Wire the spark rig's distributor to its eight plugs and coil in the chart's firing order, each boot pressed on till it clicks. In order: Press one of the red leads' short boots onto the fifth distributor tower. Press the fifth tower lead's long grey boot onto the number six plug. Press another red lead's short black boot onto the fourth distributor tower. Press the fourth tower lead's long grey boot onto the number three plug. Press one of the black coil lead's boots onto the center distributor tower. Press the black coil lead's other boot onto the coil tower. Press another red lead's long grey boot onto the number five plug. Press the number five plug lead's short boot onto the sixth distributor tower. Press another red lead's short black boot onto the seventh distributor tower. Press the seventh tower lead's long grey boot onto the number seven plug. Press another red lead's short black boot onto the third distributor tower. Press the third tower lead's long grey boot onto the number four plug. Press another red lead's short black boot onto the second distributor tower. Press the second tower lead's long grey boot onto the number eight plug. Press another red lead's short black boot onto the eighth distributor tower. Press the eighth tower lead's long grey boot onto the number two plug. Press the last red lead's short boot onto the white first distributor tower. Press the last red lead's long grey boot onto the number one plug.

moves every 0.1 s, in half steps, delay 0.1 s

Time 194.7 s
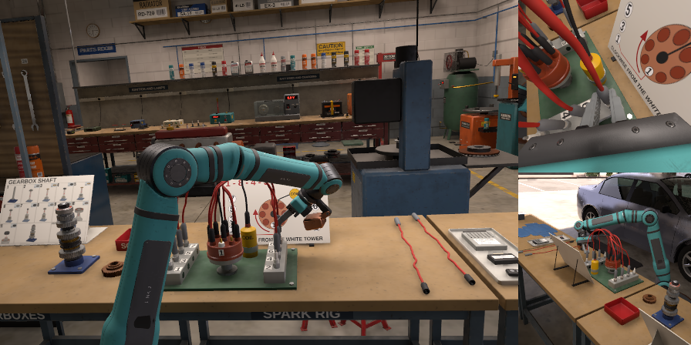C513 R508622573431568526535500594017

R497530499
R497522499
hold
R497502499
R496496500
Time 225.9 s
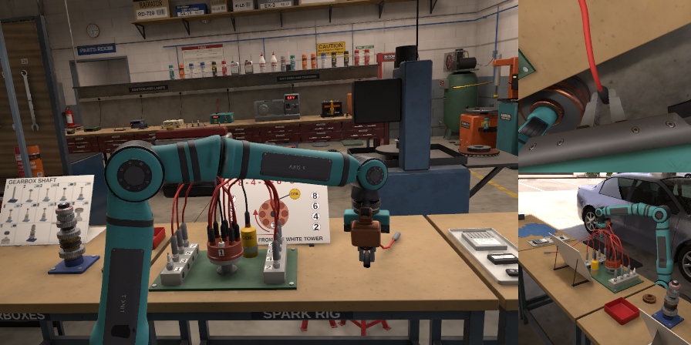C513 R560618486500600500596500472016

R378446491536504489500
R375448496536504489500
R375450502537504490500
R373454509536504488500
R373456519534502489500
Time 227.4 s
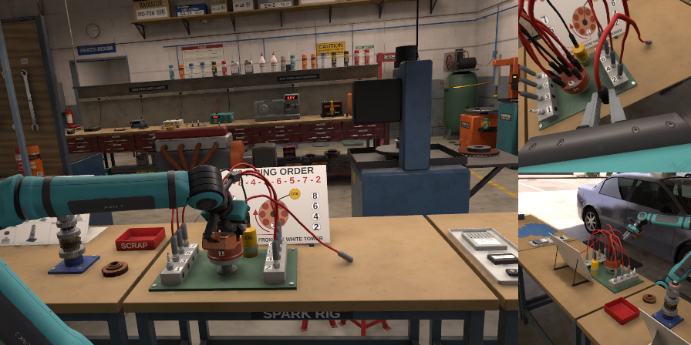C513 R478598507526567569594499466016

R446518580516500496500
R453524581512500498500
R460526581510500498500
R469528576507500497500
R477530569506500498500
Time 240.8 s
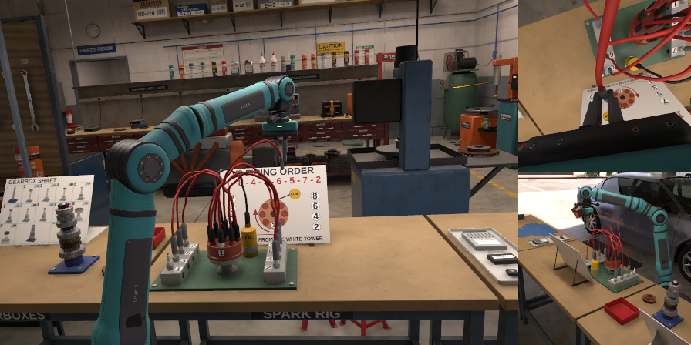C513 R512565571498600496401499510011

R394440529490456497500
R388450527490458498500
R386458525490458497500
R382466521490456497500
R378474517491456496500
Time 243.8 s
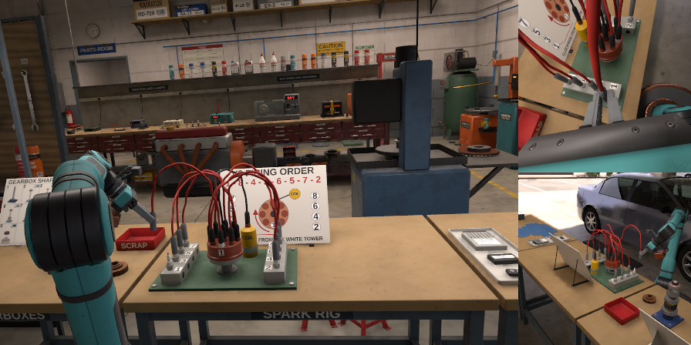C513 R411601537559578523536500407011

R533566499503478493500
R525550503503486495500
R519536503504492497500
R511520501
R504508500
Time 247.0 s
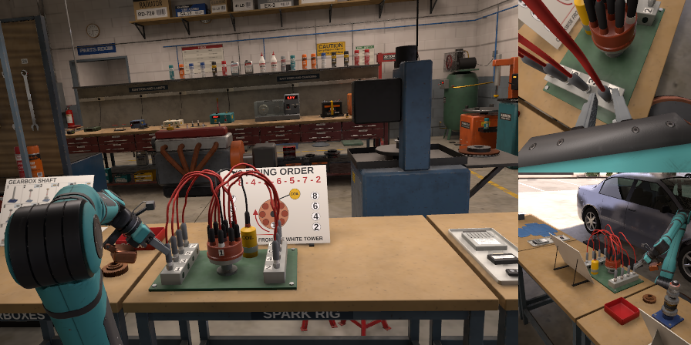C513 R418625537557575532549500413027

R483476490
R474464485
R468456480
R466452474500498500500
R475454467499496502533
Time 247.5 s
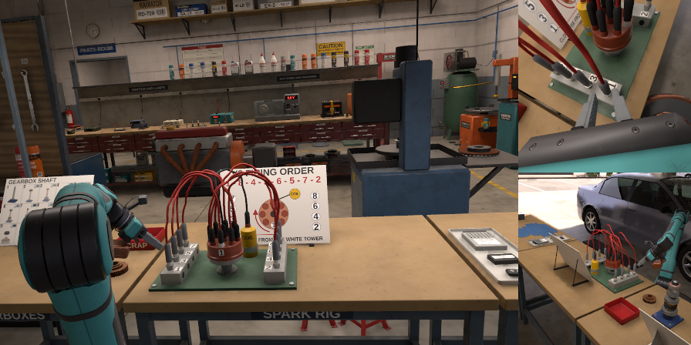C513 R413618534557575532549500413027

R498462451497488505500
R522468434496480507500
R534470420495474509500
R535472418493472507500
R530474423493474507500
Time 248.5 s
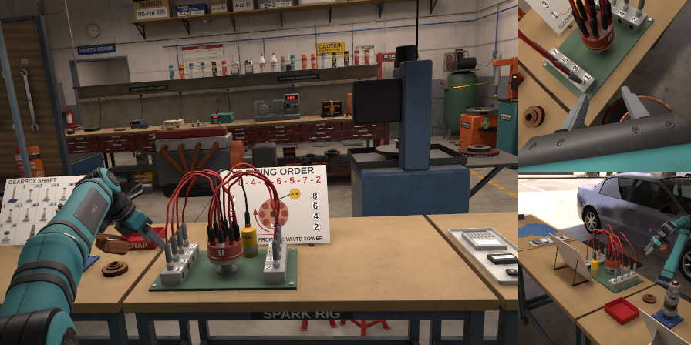C513 R421606507541582540570500428060

R500498500
hold
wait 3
R499500504
R499502504
hold
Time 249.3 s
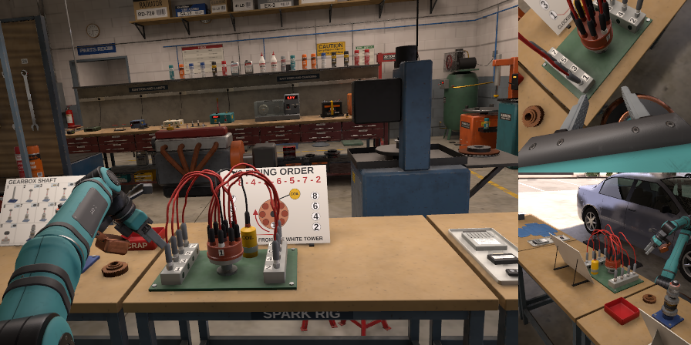C513 R421606507541582540570500428060

hold
hold
hold
hold
hold
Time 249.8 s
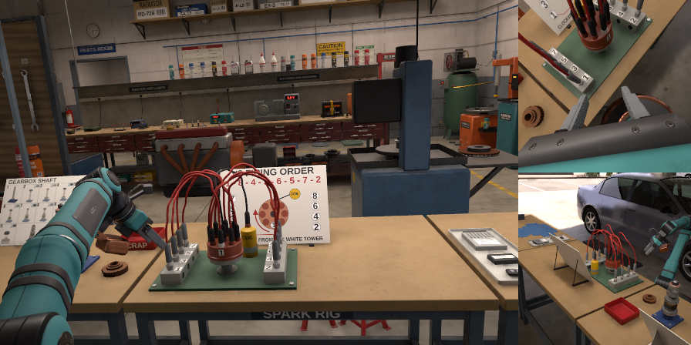C513 R421606507541582540570500428060

hold
hold
hold
hold
hold
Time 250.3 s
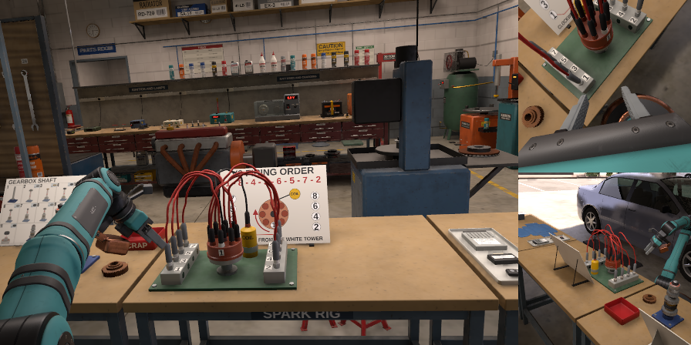C513 R421606507541582540570500428060

done
